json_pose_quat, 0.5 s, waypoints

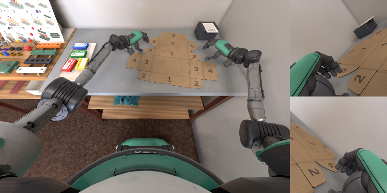R 666 -378 839, 53 23 -82, 75 33 58, 46, tips 15 17 124, 21 77 125, 4 78 126, -12 79 122, -27 80 109. L 739 7 837, 40 -42 -81, -57 58 -58, 46, tips 15 -17 124, 21 -77 125, 4 -78 126, -12 -79 122, -27 -80 109. Base. Head 0 52. Camera 144 0 1237, 47 0 -88, 0 -100 0
{"right": {"position": [0.666, -0.378, 0.839], "rotation": [0.167, 0.519, 0.799, 0.253], "gripper": 0.046, "thumb": [0.015, 0.017, 0.124], "index": [0.021, 0.077, 0.125], "middle": [0.004, 0.078, 0.126], "ring": [-0.012, 0.079, 0.122], "little": [-0.027, 0.080, 0.109]}, "left": {"position": [0.739, 0.007, 0.837], "rotation": [0.111, -0.359, 0.882, -0.283], "gripper": 0.046, "thumb": [0.015, -0.017, 0.124], "index": [0.021, -0.077, 0.125], "middle": [0.004, -0.078, 0.126], "ring": [-0.012, -0.079, 0.122], "little": [-0.027, -0.080, 0.109]}, "base": [0.000, 0.000, 0.000], "head": [-0.001, 0.907]}

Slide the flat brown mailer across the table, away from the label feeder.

{"right": {"position": [0.664, -0.374, 0.823], "rotation": [0.166, 0.516, 0.802, 0.254], "gripper": 0.047, "thumb": [0.015, 0.015, 0.125], "middle": [0.004, 0.077, 0.125]}, "left": {"position": [0.740, 0.006, 0.820], "rotation": [0.110, -0.359, 0.882, -0.283], "gripper": 0.048, "thumb": [0.015, -0.015, 0.125]}, "head": [-0.003, 0.905]}
